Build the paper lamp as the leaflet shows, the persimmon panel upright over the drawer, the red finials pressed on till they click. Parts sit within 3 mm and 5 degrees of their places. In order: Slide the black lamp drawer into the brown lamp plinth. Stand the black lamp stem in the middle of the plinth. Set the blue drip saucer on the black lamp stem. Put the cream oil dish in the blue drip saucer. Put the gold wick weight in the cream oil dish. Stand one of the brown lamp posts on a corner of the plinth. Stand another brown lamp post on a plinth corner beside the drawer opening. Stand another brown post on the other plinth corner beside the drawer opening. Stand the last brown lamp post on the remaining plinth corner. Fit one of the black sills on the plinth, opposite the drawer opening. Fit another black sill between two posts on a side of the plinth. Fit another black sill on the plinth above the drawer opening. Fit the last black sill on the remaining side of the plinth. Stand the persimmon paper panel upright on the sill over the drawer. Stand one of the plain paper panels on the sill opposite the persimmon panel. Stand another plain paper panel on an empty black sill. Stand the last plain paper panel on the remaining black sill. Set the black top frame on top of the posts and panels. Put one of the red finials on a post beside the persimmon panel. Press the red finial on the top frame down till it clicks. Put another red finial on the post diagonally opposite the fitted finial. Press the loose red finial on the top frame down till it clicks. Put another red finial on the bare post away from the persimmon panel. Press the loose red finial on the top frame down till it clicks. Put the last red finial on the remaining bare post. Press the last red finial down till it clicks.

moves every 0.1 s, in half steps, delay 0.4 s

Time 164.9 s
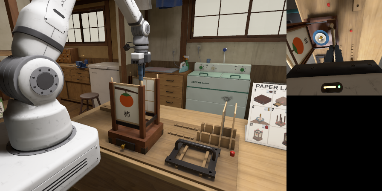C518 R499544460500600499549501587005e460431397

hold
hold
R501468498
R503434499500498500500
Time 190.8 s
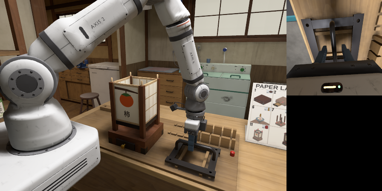C518 R550601402500600500549500587039e509460386

hold
hold
hold
hold
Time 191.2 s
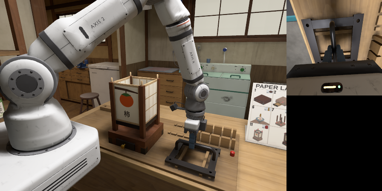C518 R550601402500600500549500587012e509460386

R499468502
R497430503
R489394504
R482378507
R476370511
R470368513
R465370515
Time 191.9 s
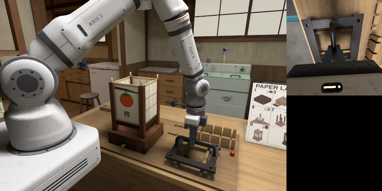C518 R549594402500600500549500587012e506455385

R463370519
R461372520
R457374523
R450376529
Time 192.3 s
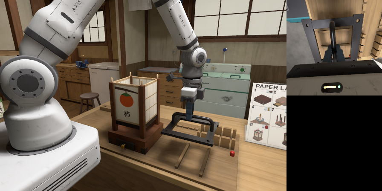C518 R544567405500600500549500587012e489438380

R445382537
R435398550
R422418564
R408444576
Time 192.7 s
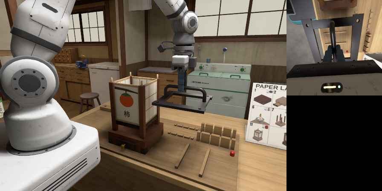C518 R536540409500600500549500587012e470427374

R398466580
R391480579
R391488579
R391492579
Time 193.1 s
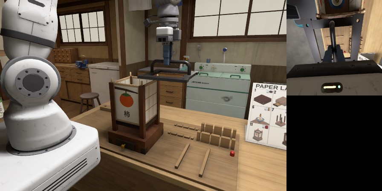C518 R522518419500600499549500587012e454421369

R395492576
R415494561
R437496545
R467498525
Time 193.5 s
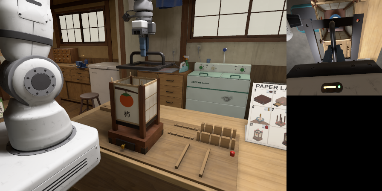C518 R500513436501600499549501587012e446420369

hold
hold
R500498500
hold
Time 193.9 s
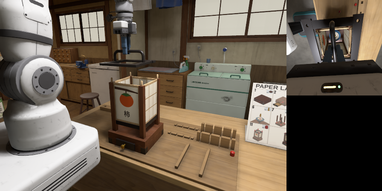C518 R482512449501600499549501587012e442420372

hold
hold
R521512487
R538524477
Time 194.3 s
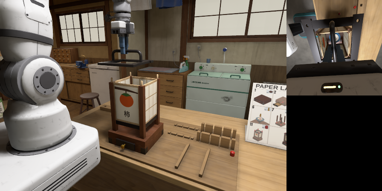C518 R481512450500600499549501587012e442420372

R546534474
R538538477
R524540484
R512536492
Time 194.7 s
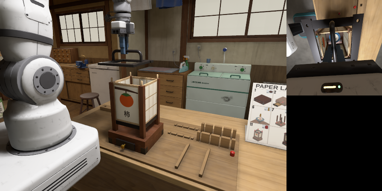C518 R482512449500600499549500587012e443420372

R503524497
hold
hold
hold
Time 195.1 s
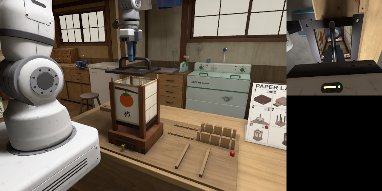C518 R490520444500600499549501587012e446421374

hold
hold
R500504500
R500508500
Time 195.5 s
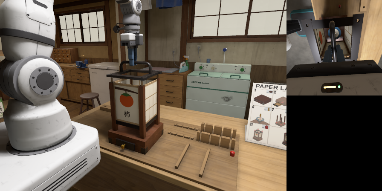C518 R490524444500600499549501587012e447421375

R500510500
R500510500
R500510500
R500512500
R500512500
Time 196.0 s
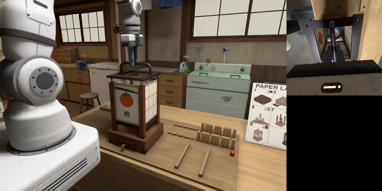C518 R491525444500600499549501587012e447421376

R500510500
R500510500
R500510500
R500510500
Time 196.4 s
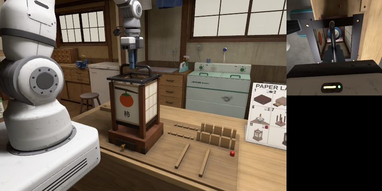C518 R491528444500600499549501587012e448421377

hold
R500498500
hold
hold
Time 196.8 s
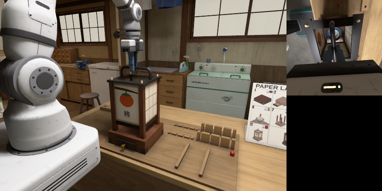C518 R491530444500600499549500587012e448422378

hold
hold
hold
R501500498500500500518
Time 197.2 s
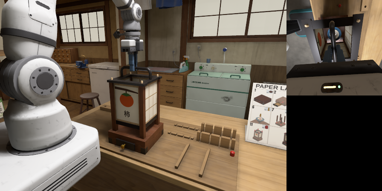C518 R491530444500600499549501587012e448422378

R499500497
hold
hold
hold
hold
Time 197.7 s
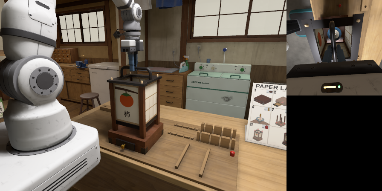C518 R491530444500600499549501587018e448422378

R500468500
R497440503
R476432511500502500500
R452446525500502500515
R425478546500502500500
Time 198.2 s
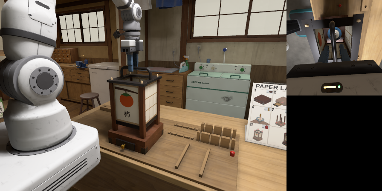C518 R490530444500600499549501587030e448422378

R408516556
R412558558499502502500
R427590553
R447612547502502501500
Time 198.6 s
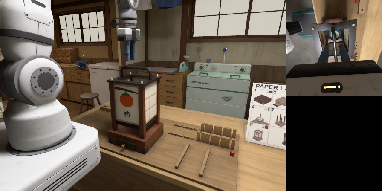C518 R486517447500600500550500587030e444420373

R463622540502502501500
R477626533502504501500
R486630531
R494632528
